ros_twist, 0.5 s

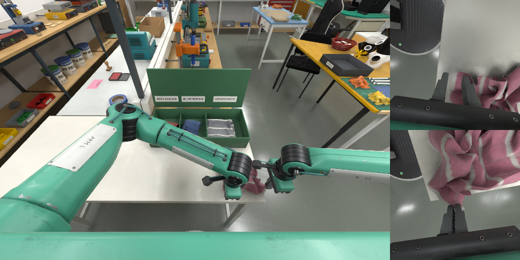R 360 -299 37, 1 0 -100, 100 -2 1, 2. L 345 -129 22, 3 0 -100, 100 -1 3, 26. Base. Head 0 49. Camera 133 -3 634, 66 0 -75, 0 -100 0

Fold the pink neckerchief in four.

right_twist: {linear: {x: 0.000, y: 0.000, z: 0.000}, angular: {x: 0.00, y: 0.00, z: 0.00}}
right_gripper: {position: 0.006}
left_twist: {linear: {x: 0.001, y: -0.001, z: -0.011}, angular: {x: 0.00, y: 0.00, z: 0.00}}
left_gripper: {position: 0.026}
cmd_vel: {linear: {x: 0.000, y: 0.000}, angular: {z: 0.000}}
head: {pan: 0.00, tilt: 0.00}
